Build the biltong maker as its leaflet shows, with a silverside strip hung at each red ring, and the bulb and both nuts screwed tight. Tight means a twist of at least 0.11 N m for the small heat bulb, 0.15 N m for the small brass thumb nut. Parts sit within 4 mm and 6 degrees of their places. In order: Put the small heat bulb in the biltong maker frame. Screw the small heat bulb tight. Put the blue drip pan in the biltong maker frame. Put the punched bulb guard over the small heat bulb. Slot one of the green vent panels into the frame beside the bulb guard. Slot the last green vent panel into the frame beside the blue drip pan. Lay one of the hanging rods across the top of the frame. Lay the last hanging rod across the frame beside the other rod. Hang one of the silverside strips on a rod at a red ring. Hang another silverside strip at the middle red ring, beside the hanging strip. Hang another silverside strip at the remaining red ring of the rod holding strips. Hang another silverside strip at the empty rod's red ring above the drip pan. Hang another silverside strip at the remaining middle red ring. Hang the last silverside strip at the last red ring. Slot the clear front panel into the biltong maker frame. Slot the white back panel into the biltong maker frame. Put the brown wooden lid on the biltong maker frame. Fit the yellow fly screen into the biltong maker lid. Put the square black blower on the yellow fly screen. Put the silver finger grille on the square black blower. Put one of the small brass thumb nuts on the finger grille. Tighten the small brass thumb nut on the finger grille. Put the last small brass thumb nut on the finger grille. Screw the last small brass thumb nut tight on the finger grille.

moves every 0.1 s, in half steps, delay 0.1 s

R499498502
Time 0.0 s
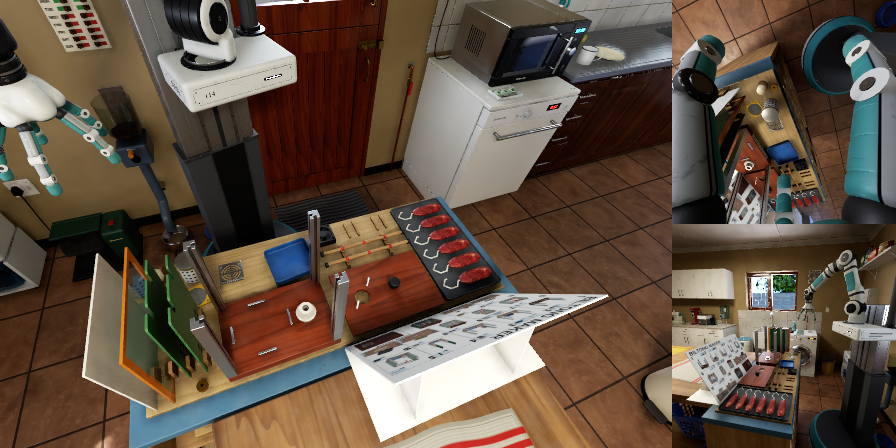C550 R371601371500600500580500560158t500410647i585472647m553573647r447573647l415472647e403487453

R499494502
R500482500e500482500
R502464501e500464500
R502450501e501454503
R499448502e502456505
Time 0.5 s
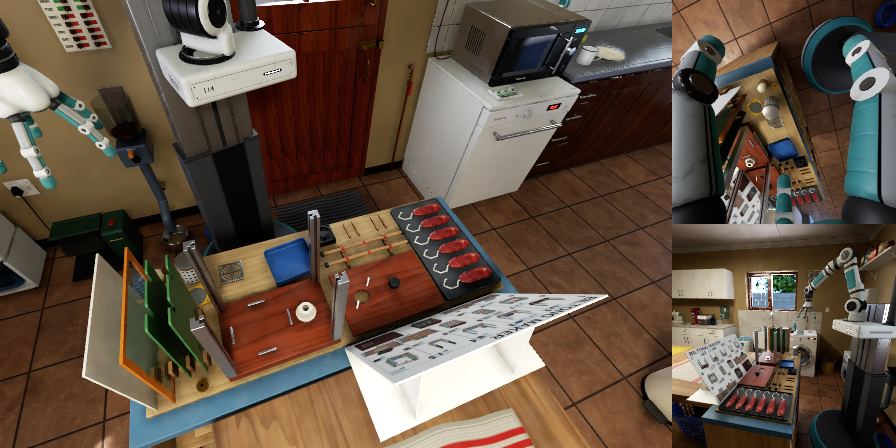C550 R371595371500600500580500560158t500410647i585472647m553573647r447573647l415472647e404483453

R499450502e501458503
R499456502e500458500
R501458503e500458500
R499460502e501458498
R500470500e498460495
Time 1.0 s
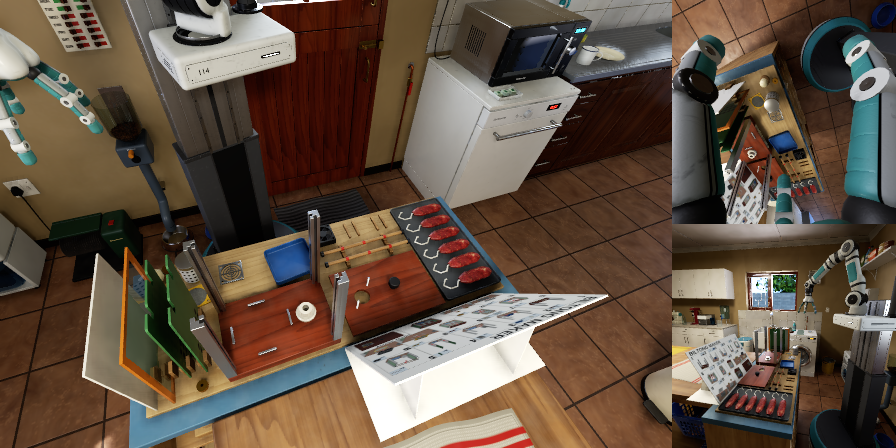C550 R371583371500600500580500560158t500410647i585472647m553573647r447573647l415472647e404472454

R500486500e499476493
hold
hold
hold
hold
B501501499
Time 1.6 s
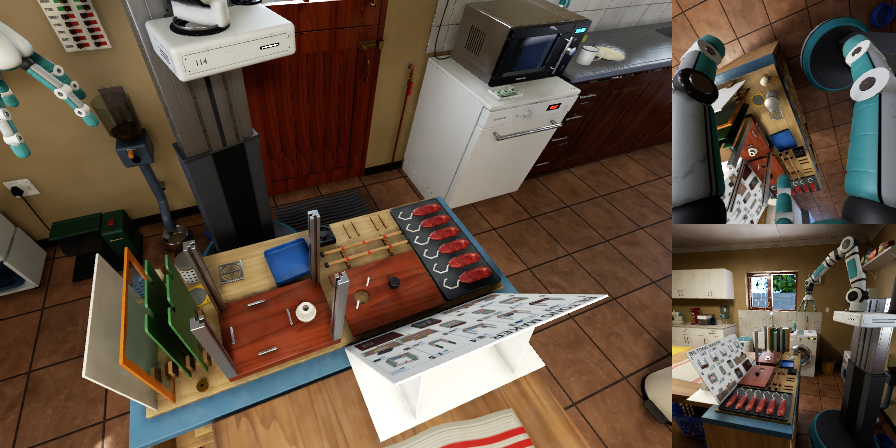C550 R371580371500600500580500560158t500410647i585472647m553573647r447573647l415472647e403466453

B506506490
B516515473
B527524456
B535531444
R511498497 B539535438
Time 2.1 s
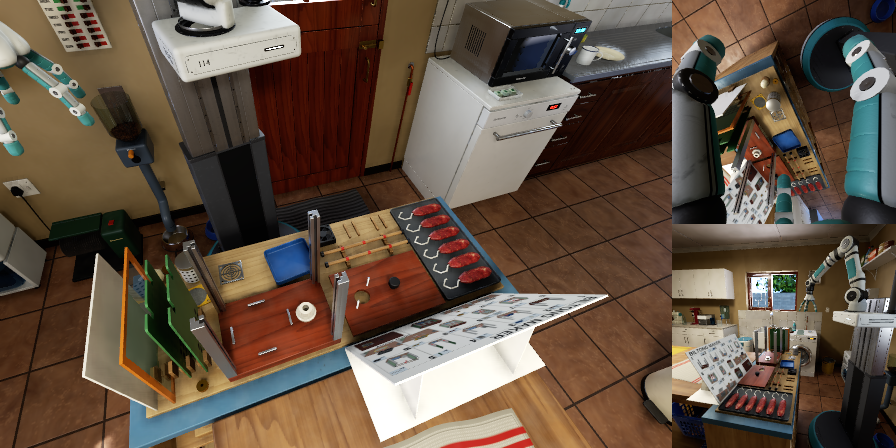C550 R370580372500600500584500554158t500410647i585472647m553573647r447573647l415472647e409466451

B538534439
B532529447
B523520461
B512510480
hold
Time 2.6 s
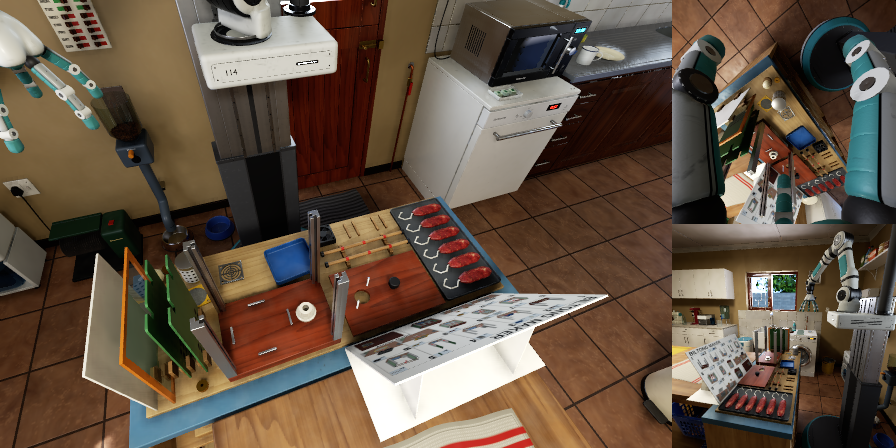C550 R374580374500600500593500536158t500410647i585472647m553573647r447573647l415472647e425466445

hold
hold
hold
hold
hold
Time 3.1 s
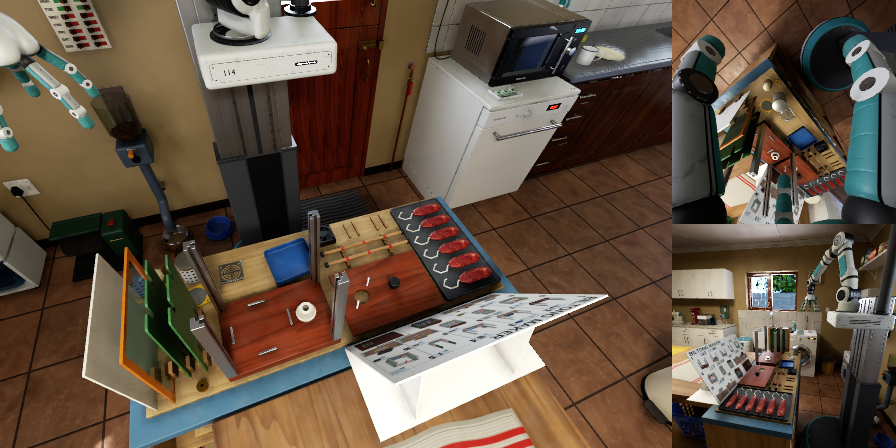C550 R371580375500600500594500535158t500410647i585472647m553573647r447573647l415472647e425466445

hold
hold
R502508500t500501500i499500500l501500500
R504518496t500504500i496501500m498497500r502497500l504501500
R509526493t500507500i493502500m496494500r504494500l507502500
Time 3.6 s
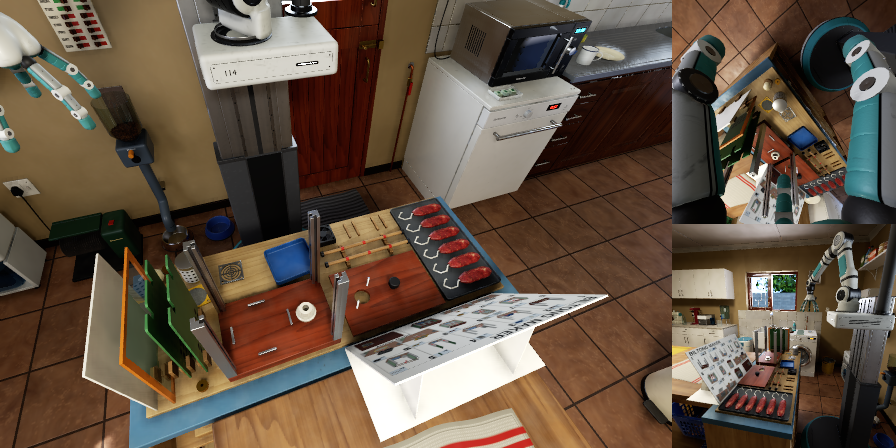C550 R372581375500600500594500535158t500410647i585472647m553573647r447573647l415472647e425466444

R509530491500502500500t500509500i491503500m494492500r506492500l509503500
R509534491t500510500i491503500m494492500r506492500l509503500
R509536491t500508500i490503500m494492500r506492500l510503500
R511538489t500506500i490503500m494491500r506491500l510503500
R511540489500502500500t500505500i490504500m494491500r506491500l510504500
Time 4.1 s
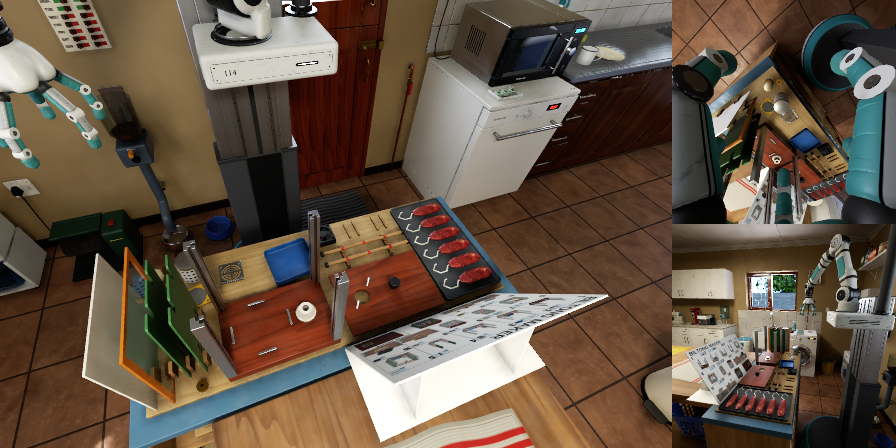C550 R374589372500600500594500534136t500424647i572476647m545562647r455562647l428476647e423468440

R511540489t500506500i490504500m494491500r506491500l510504500
R511540489t500507500i490504500m494491500r506491500l510504500
R511540489t500508500i489503500m493491500r507491500l511503500
R511542489498502500500t500508500i489503500m493491500r507491500l511503500
R511540489t500508500i489503500m493491500r507491500l511503500
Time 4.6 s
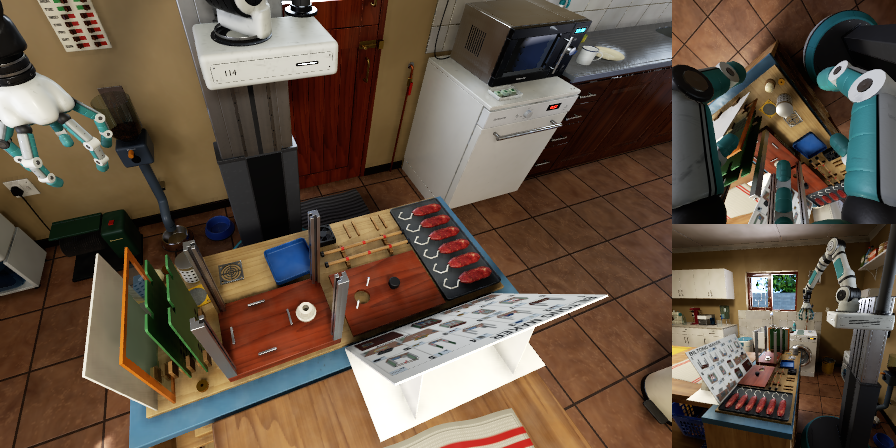C550 R377600369500600501594500534107t500434647i556482647m535548647r465548647l444482647e420471433

R511540491t500509500i489504500m493491500r507491500l511504500
R511540489500502500500t500508500i489504500m493491500r507491500l511504500
R511540489t500509500i489504500m493491500r507491500l511504500
R511540489t500510500i489504500m493490500r507490500l511504500
R511540489t500511500i489503500m493490500r507490500l511503500
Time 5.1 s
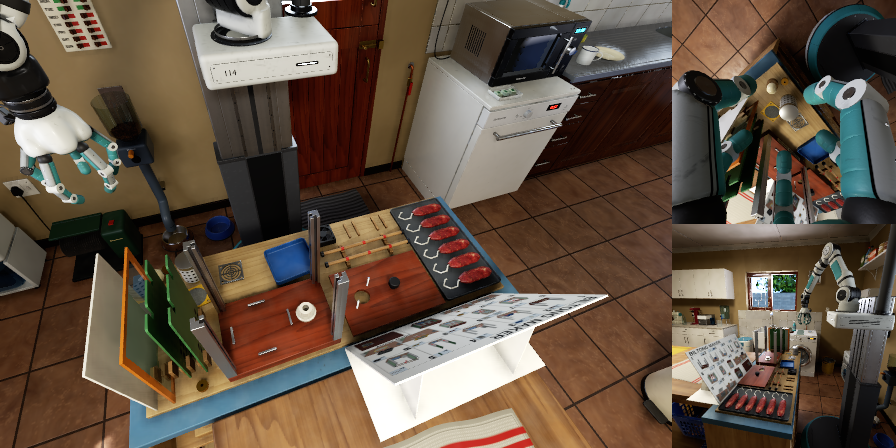C550 R380612365500600500595499532076t500447647i540487647m525534647r475534647l460487647e416475425

R511540491500502500500t500511499i489503499m493490499r507490499l511503499
R511540491t500511499i494502499m496495499r504495499l506502499
R511540489t500511500i495502500m497496500r503496500l505502500
R511540489498502502500t500511500
R511540489t500502499i495502498m497496498r503496498l505502498
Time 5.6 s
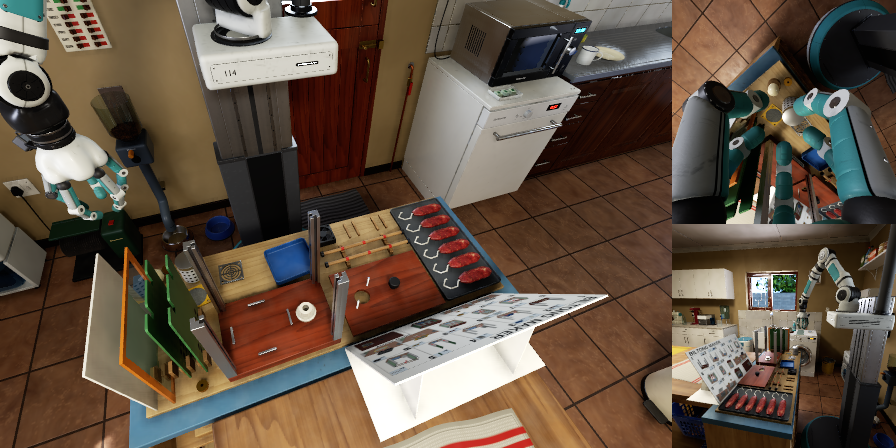C550 R383623362500600501595499531046t500465646i527491647m517523647r483523647l473491647e414481417

R511540491t500509496i485505493m491487493r509487493l515505493
R511540491t500503500i501500500m501500500r499500500l499500500
R511540489500502500500t500502499i498501499m499498499r501498499l502501499
R511540489t500507497i492502496m495493496r505493496l508502496
R511540491t500500501i505498502m503504502r497504502l495498502
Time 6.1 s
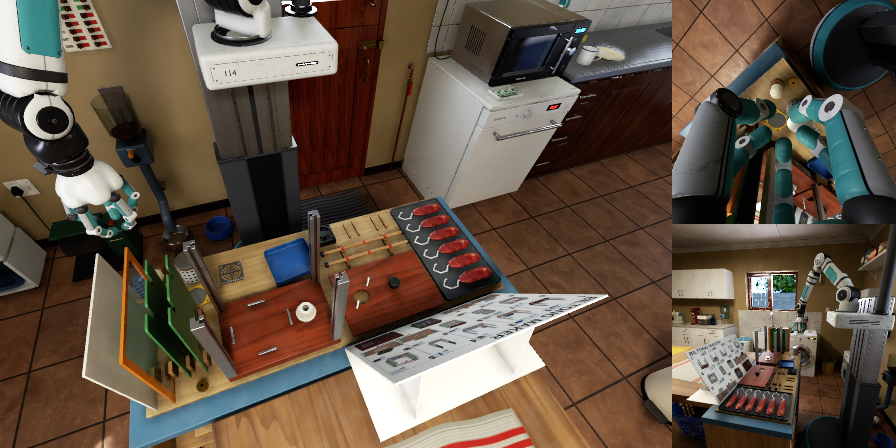C550 R386634359500600501596500530031t500473645i521493645m513518645r487518645l479493645e412488409

R511538491498502500500t500500501i501499501m500501501r500501501l499499501
R511536489t500496503i509497504m505508504r495508504l491497504
R511536491m503505502r497505502
R509534493
R507530493500502500500
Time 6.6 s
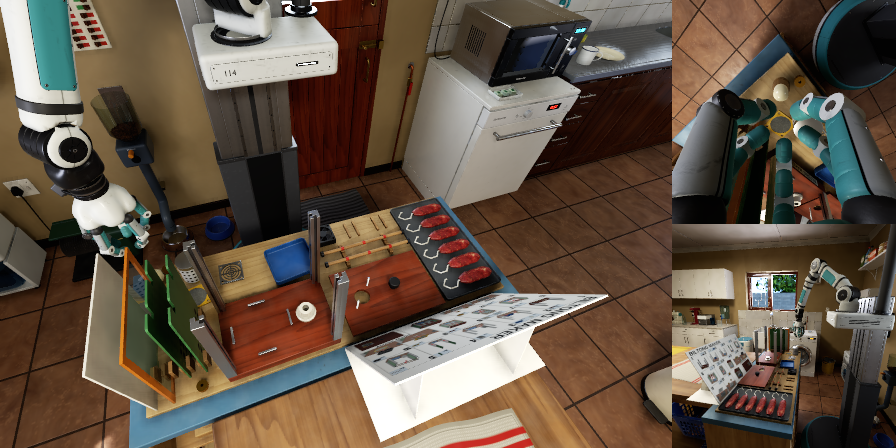C550 R389645355500600500596500529035t500473646i524492646m514520646r486520646l476492646e411495402

R507526495
R508522497
R506518497
R506516499
R504514498
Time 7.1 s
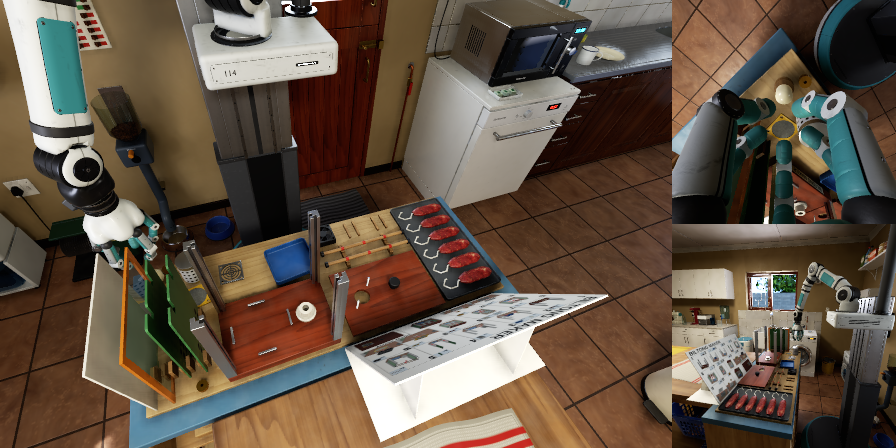C550 R390652353500600500596500528038t500473647i525492646m516522646r484522646l475492646e410500398

R504510498
R502508498
hold
hold
hold
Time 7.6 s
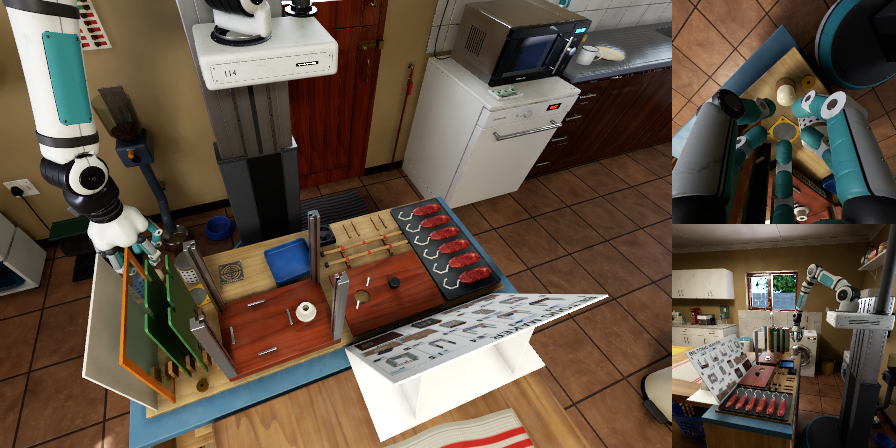C550 R391656352500600500596500528038t500473647i525492646m516522646r484522646l475492646e410503396

hold
R502498504
R502496504
R502496504
hold
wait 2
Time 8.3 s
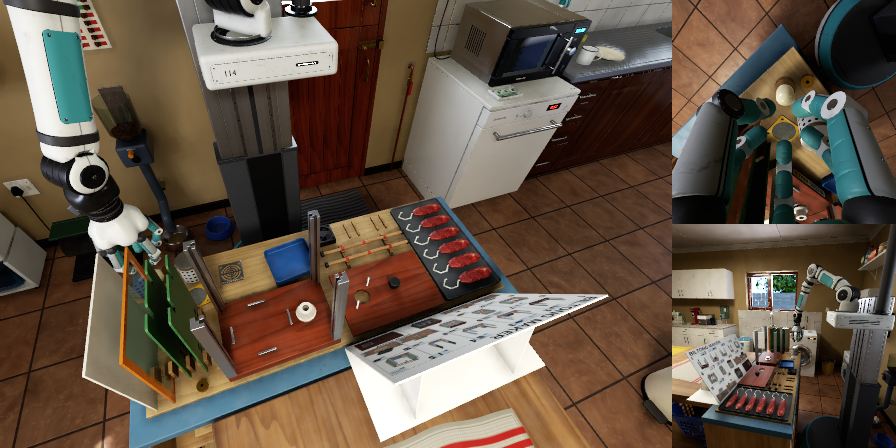C550 R391655353500600500596500528038t500473647i525492646m516522646r484522646l475492646e410503396

R502536504
R501570506498502500500
R501578506
R500564504
R500548504
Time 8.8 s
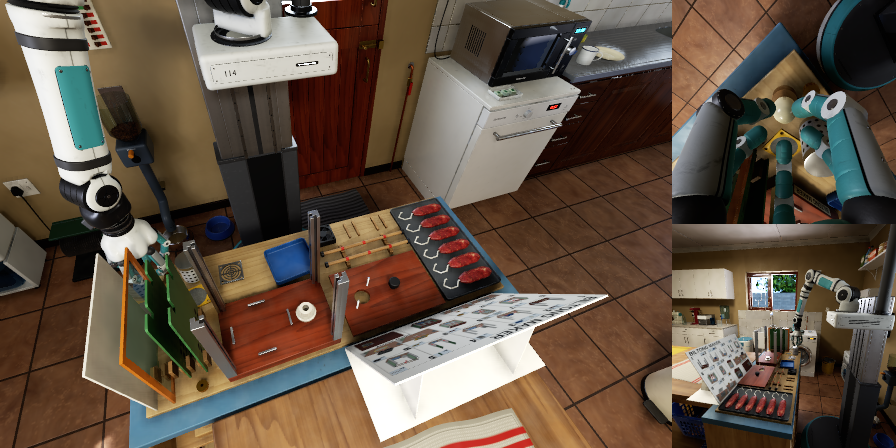C550 R391668353500600500596500527038t500473647i525492646m516522646r484522646l475492646e408511392

R500532504
R502514504
hold
hold
Rt500502500i499501500m499499500r501499500l501501500
Rt500505500i495502500m497496500r503496500l505502500
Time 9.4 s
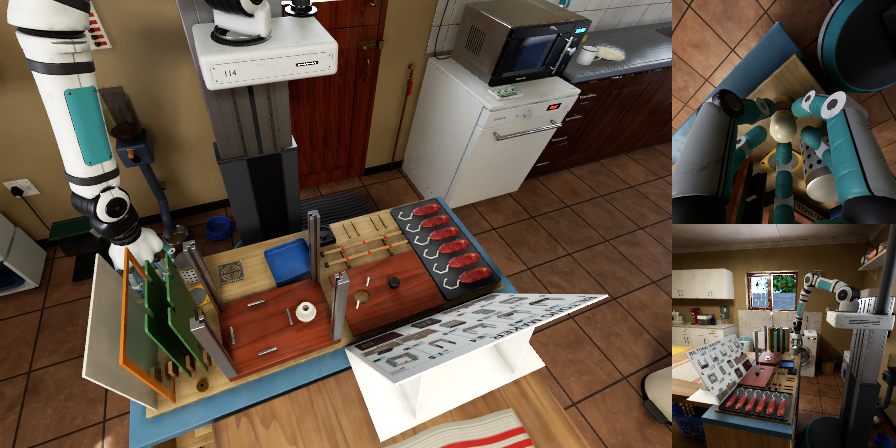C550 R391675353500600500596500527038t500473647i525492646m516522646r484522646l475492646e407518389

Rt500508500i492503500m495493500r505493500l508503500
Rt500510500i490503500m494491500r506491500l510503500
Rt500504499i497501499m498497499r502497499l503501499
Rt500504497i493502496m496494496r504494496l507502496
R500500502t500510493i485505490m491487490r509487490l515505490
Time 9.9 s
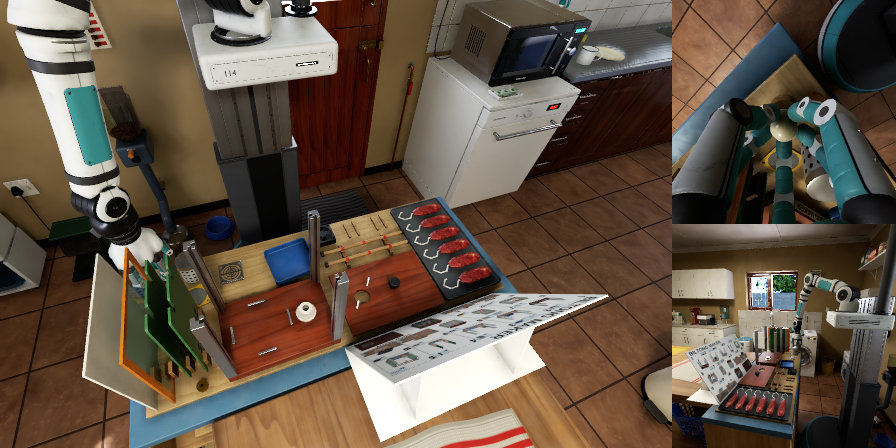C550 R391674353500600500596500527025t500480648i519494648m512517648r488517648l481494648e407517389

Rt500515491i479507486m487482486r513482486l521507486
R500496502t500514492i480507487r512483487
R502486502m488484488l519506488
R502474502r512484488
R502460502
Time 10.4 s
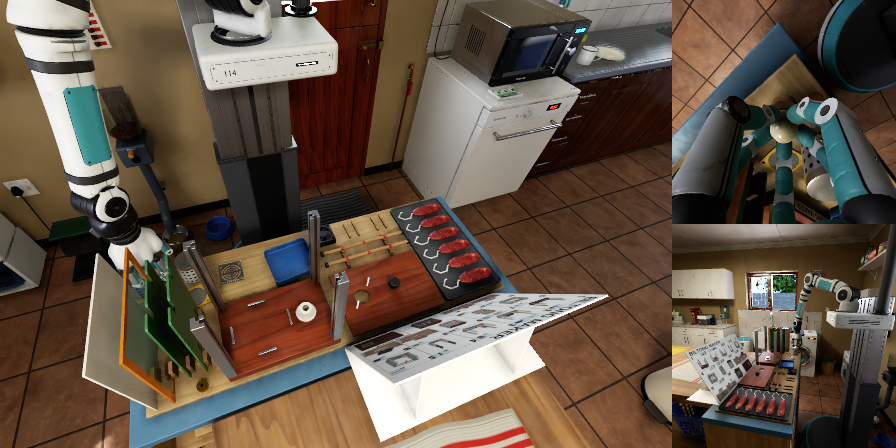C550 R391674353500600500596500527022t500481646i518494646m511515646r489515646l482494646e407517389

R502452504
R500452502
R500462502
R500476502
hold
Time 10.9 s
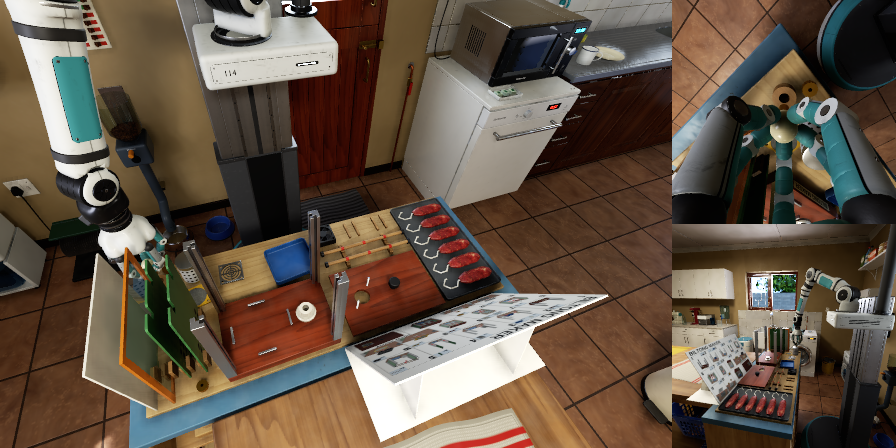C550 R391662353500600499596500527022t500481646i518494646m511515646r489515646l482494646e409507394

hold
hold
R519474512500496500500
R540448525500492500500
R555426534500488500500
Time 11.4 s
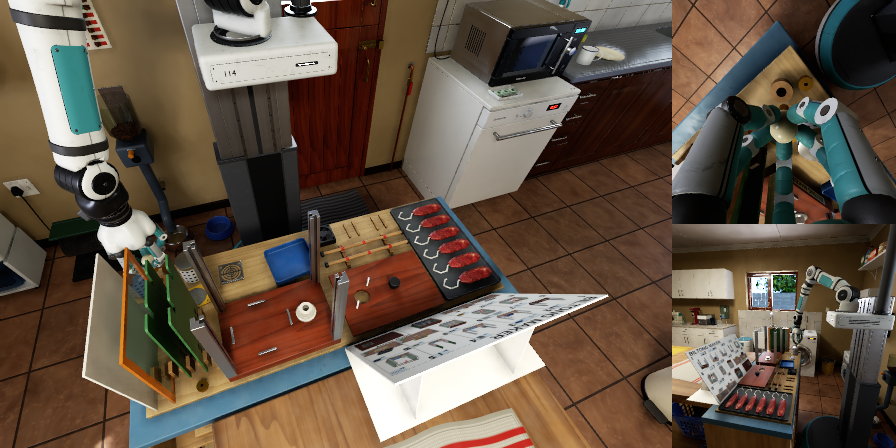C550 R394659354500600500596500529022t500481646i518494646m511515646r489515646l482494646e410506394

R562418539500488500500
R566414540500486500500
R568416536502486500500
R574418526502484500500
R579424517502482498500
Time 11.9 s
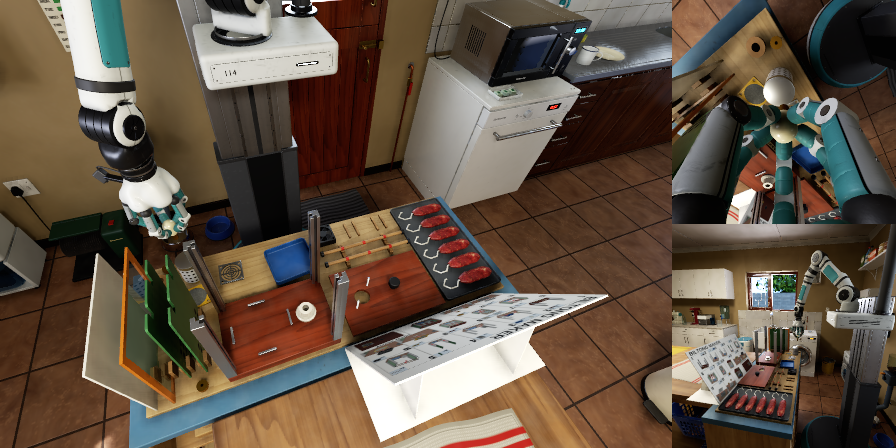C550 R411637364499600500592501540022t500481646i518494646m511515646r489515646l482494646e423486407

R588434502500478498500
R594444484500474498500
R597460465502472498500
R596474450502472498500
R593484440500472498500
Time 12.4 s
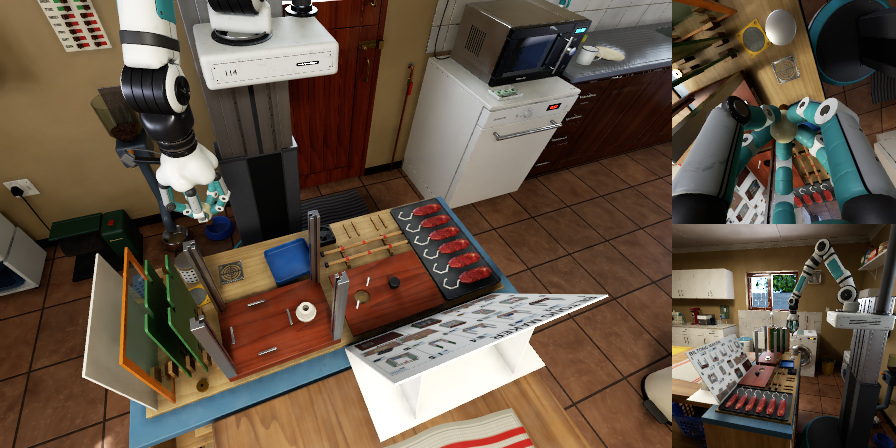C550 R435623360499600500580500559022t500481646i518494646m511515646r489515646l482494646e437476418

R592492436500472498500
R590498436500470498500
R590506436498468500500
R587520441498462500500
R584538447500456498500
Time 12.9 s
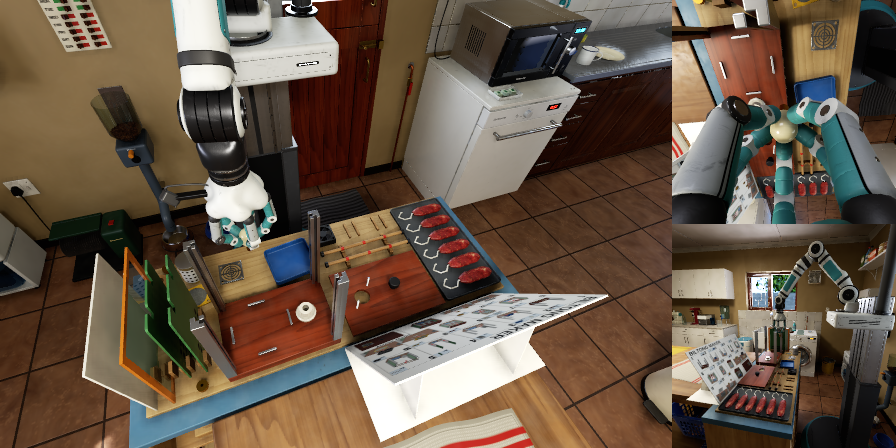C550 R460622343499600500560500580022t500481646i518494646m511515646r489515646l482494646e448482410

R575560458500450498500
R566578469498446498500
R554592482498442498500
R544596489498444498500
R535590494498450498500
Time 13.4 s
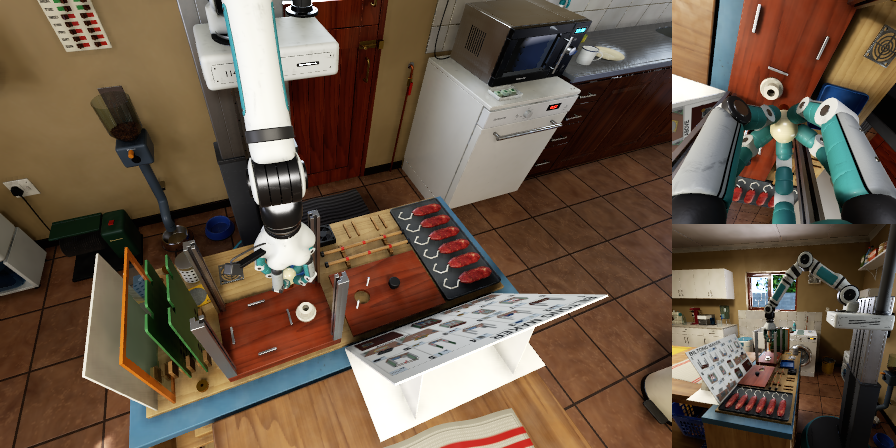C550 R478642333499600501516499599022t500481646i518494646m511515646r489515646l482494646e459498396

R527576495498458498500
R519556496498468500500
R512536497498478500500
R506516501
R500504502
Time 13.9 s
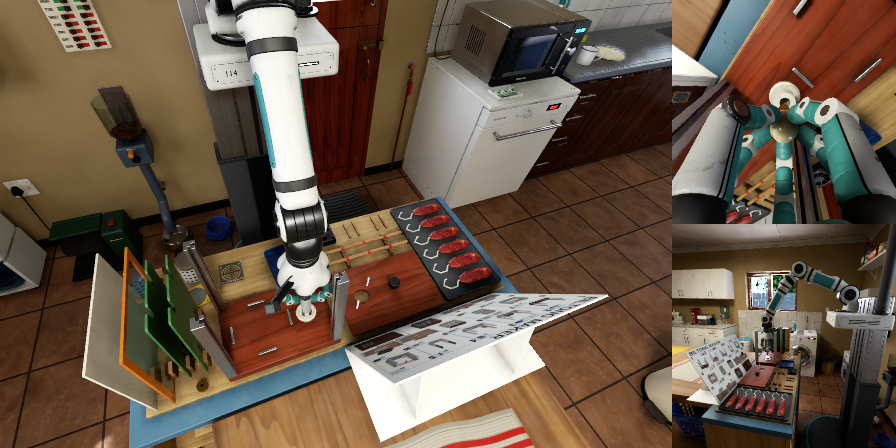C550 R485658332499600500485500599022t500481646i518494646m511515646r489515646l482494646e466512389

hold
hold
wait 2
R496498500m487485488r511484488l520505488
hold
R496498502
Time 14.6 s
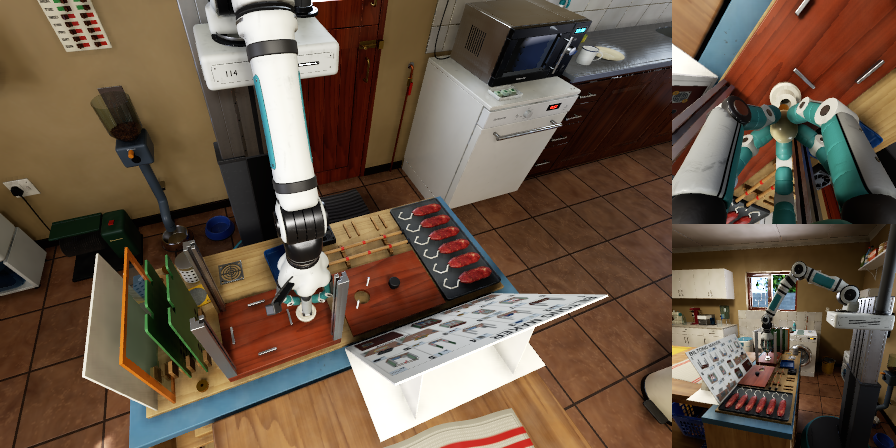C550 R485658332500600500485500599022t500481646i518494646m511515646r489515645l482494646e466513388

hold
hold
Rt500513493i482506489m489486490r510485490l518505489
R498502502t500511494i485505491m490487491r509487491l516505491
R496508504500498500500t500510495i486505492m491489493r508489493l514504492
R495510506t500509495i487504493m492490493l513504493
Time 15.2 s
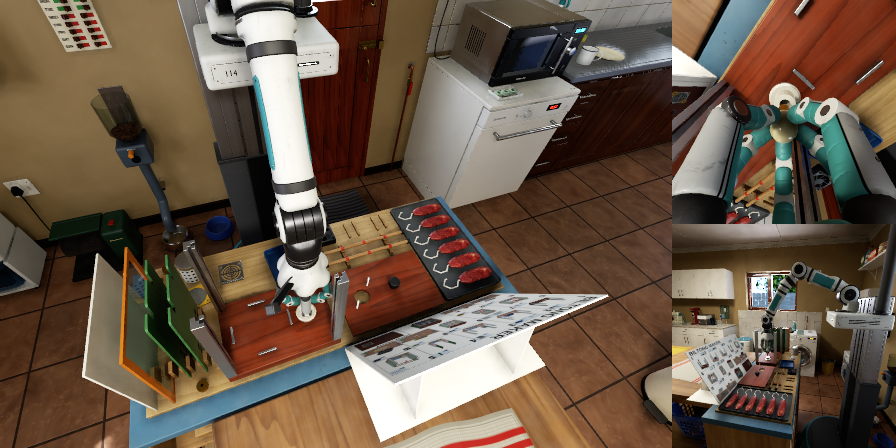C550 R485659332500600500485500599022t500481646i518494646m511516646r488515645l482494646e466513388

R496510504t500508496i488504494m493490494r507490494
R496510502i489504494m493491494r507491494l512503494
R498510502l511503494
R498510502t500507496r506491495
R498510502i489503494m493491494
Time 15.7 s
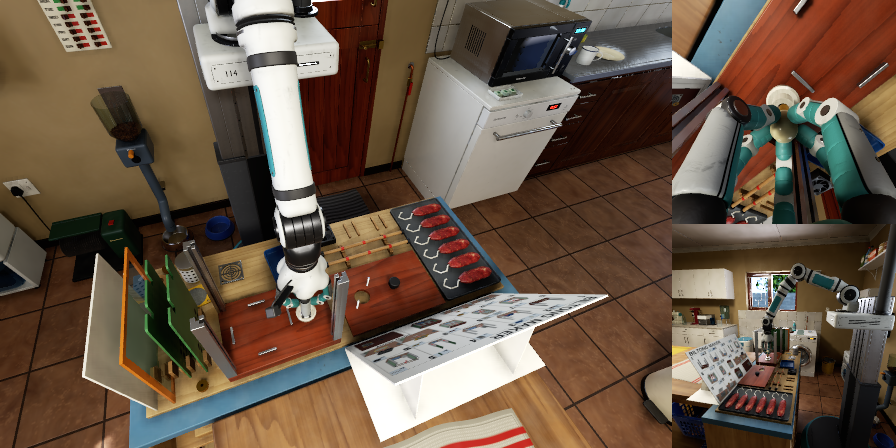C550 R484662332500600500484500599023t500481646i518494646m511516646r488516646l482494646e466515387

R498508502
R498506502i490503495m494492495r506492495l511503495
R496498502t500507497
hold
Rr507492495
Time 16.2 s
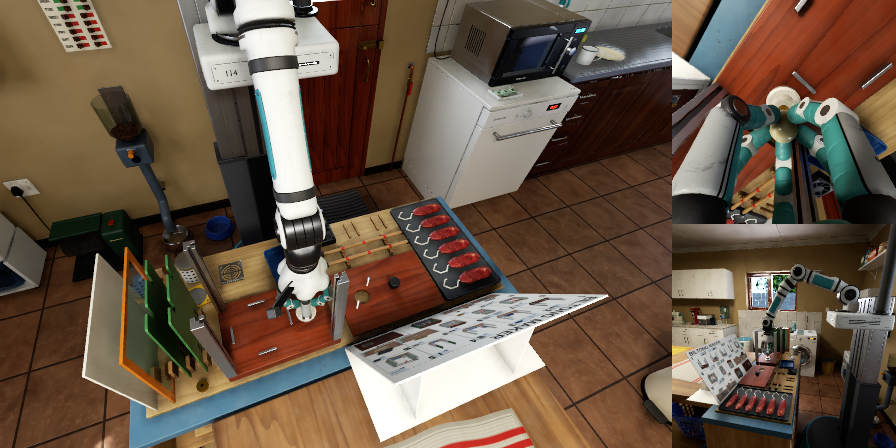C550 R484663332500600500484500599023t500481646i518494646m511516646r488516646l481494646e466516387

hold
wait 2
R496498502500540498500
R496498502500580498500
R498498502500596500500t500506497i491503496m495493496l510503495
R498498502500596500500r506492496
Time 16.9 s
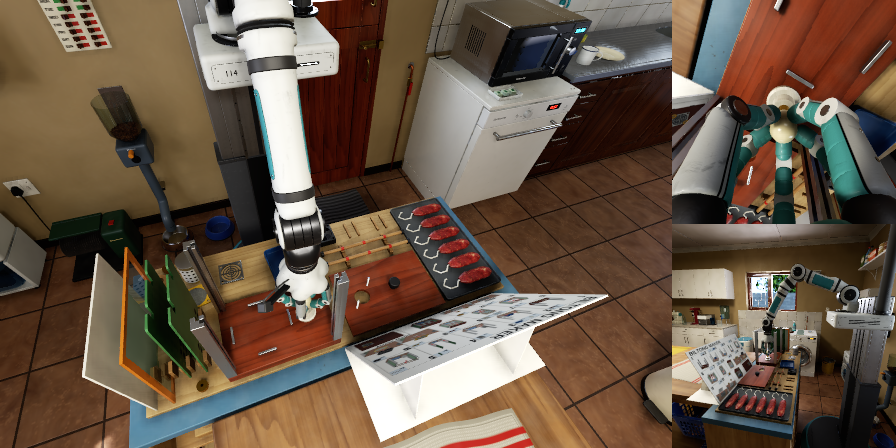C550 R484663332500600500513500599023t500481646i518494646m511516646r488516646l481494646e466516387

R498498502500596500500
R498500502500596500500i491503495
R500500502500596500500
R500500502500596500500
R500500502500596500500
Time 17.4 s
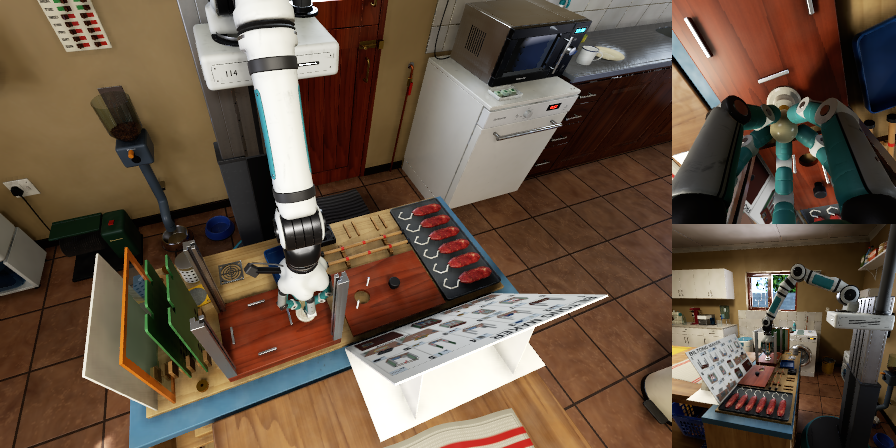C550 R484663332500600500585500553023t500481646i518494646m511516646r488516646l481494646e466516387

R500500502500596500500
R500500502500596500500
R500500502500596500500
R500500502500596500500
R502500500500590498500
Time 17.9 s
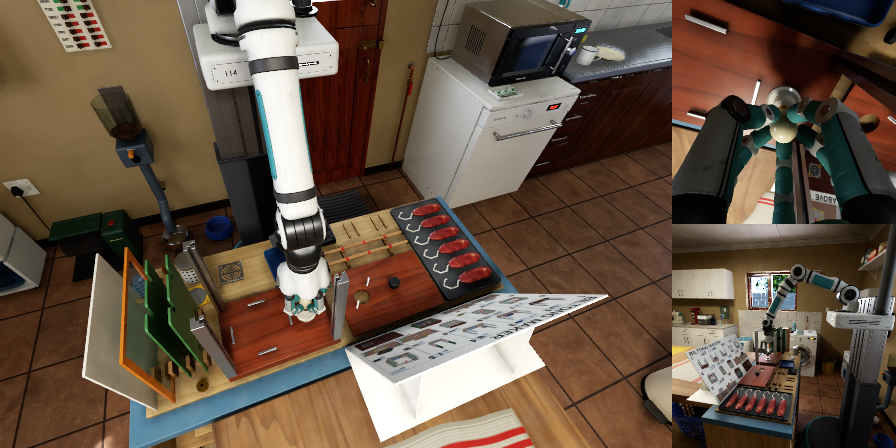C550 R484663332500600500595500468023t500480646i518494646m512516646r489516646l481494646e466516387

R502498500500556498500
R500498500500522500500
hold
hold
R498498502500500500500i492504496m495494497r505493496l509503495
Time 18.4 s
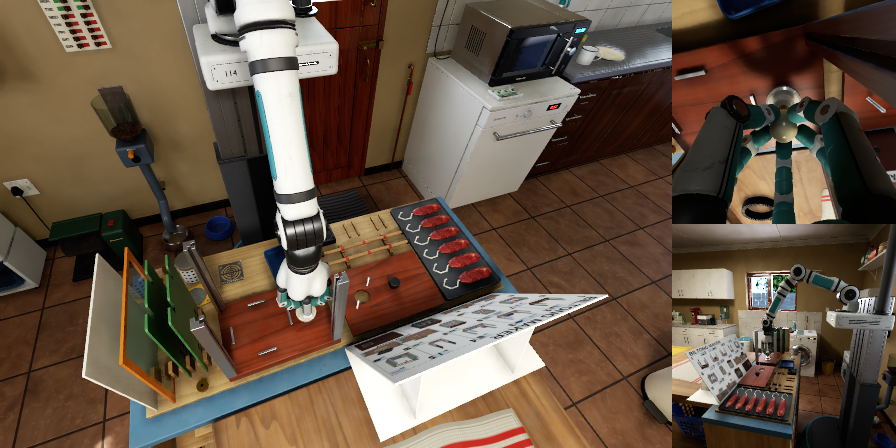C550 R485663332500600500572500431023t500480646i518493646m511515646r488516646l481494646e466516387

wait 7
Rm495494496
Rt500503499i496502498m498497498r502497498l504501498
Rt500499500i500500501m500500501r500500501l500500501
Ri501500500m500501500r500501500l499500500
Rm500501500
Rt500499499i501500499m501501499r500501499l499500499
Rt500498500i502500500m501501500r499501500
Rt500498500m501501500r499501500l498499500
Rt500499500l499500500
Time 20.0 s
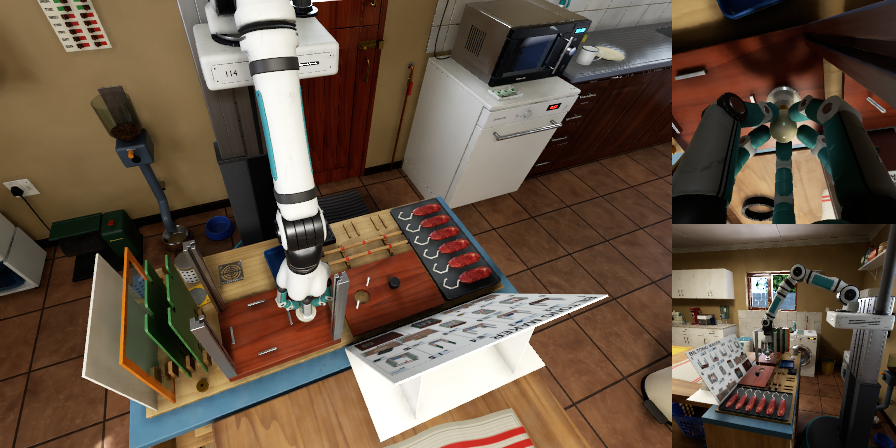C550 R485663332500600500572501431028t500477646i521493646m513517646r487518646l479493646e466516387

R498498502500478500500i501499500m501501500r499501500
R498498502500446498500i501499500m501502500r499501500l499500500
R500498500500424498500i501499500r499501500
R500498500500414500500t500499501i501500500r499501500
R498500502500408500500
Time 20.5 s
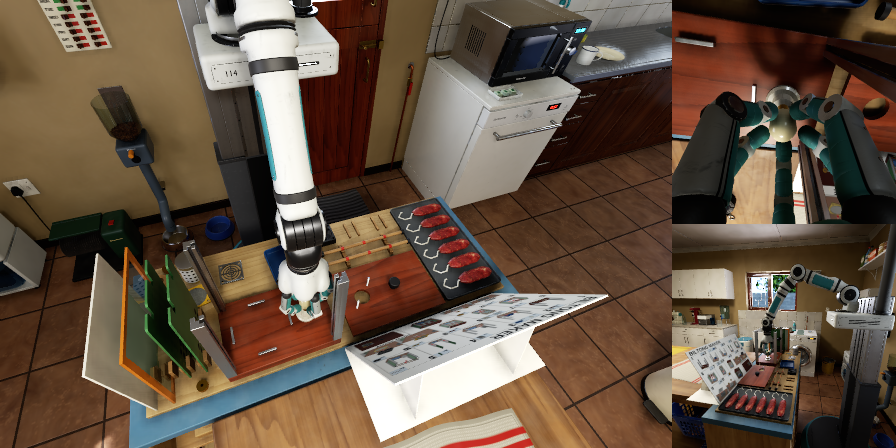C550 R485663332500600500594500465031t500477646i522492646m514519646r486519646l477493646e466516387

R498500502500404500500
R498498502500404500500
R498498502500404500500
R496498502500404498500
R496498500500404498500
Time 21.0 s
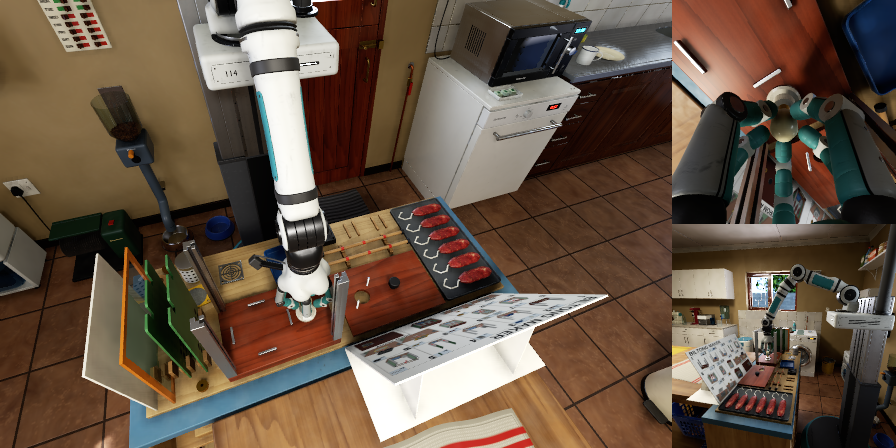C550 R485664332500600501582500558033t500476647i523493646m514520646r485519646l477493646e466517387

R498498500498404500500
R498498502498404500500
R498498502500404500500
R496498502500404500500
R498498502500416500500
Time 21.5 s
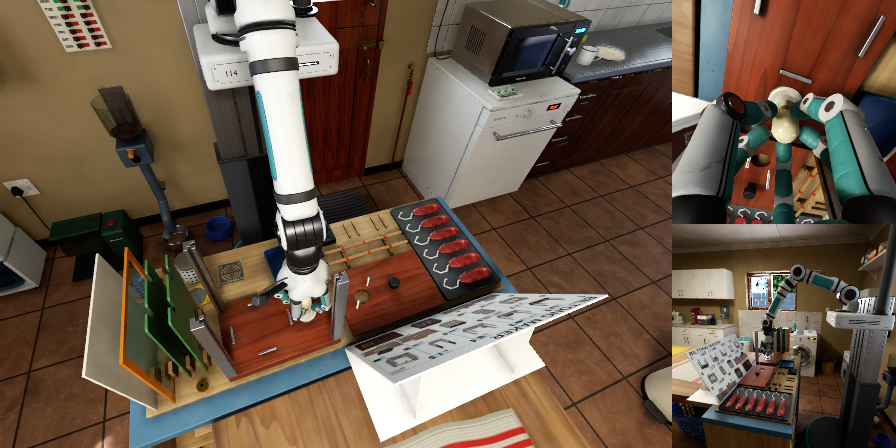C550 R485664332500600500507500600033t500476647i523493646m514520646r485519646l477493646e466516387

R498498502500452500500
hold
hold
Rt500501500r501500500
Rt500504500i497501500m498497500r503497500l503501500
Rt500505500i496501500m498496500l504501500
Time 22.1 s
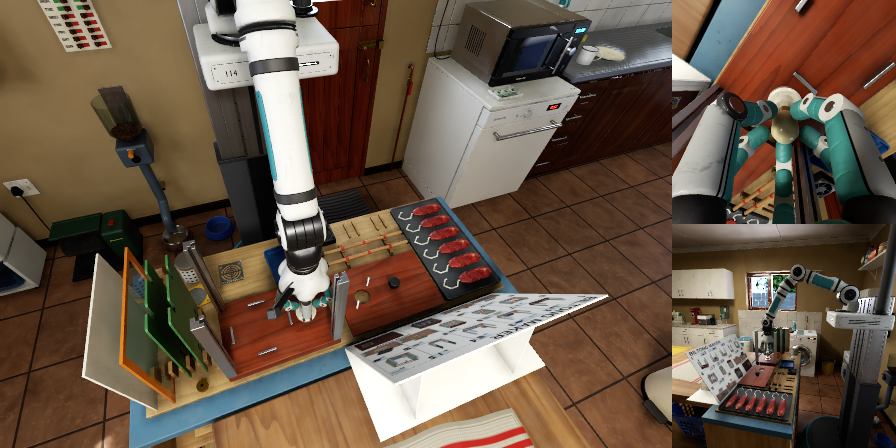C550 R485664332500600500486500599032t500476647i523493646m514520646r486519646l477493646e466516387

Rt500505500m498496500r503496500
Rt500505500i496501500m500499500r503496500l504501500
Rt500500499i501500500r500500499l504501500
Rt500502499i499501499m499498499r501498499l501500500
Rt500505497i494502497m495494497r504494496l504501497
Rt500508497i490503496m494492496r506491496l507502496
R498498500500528500500t500507497i492502496r506492496
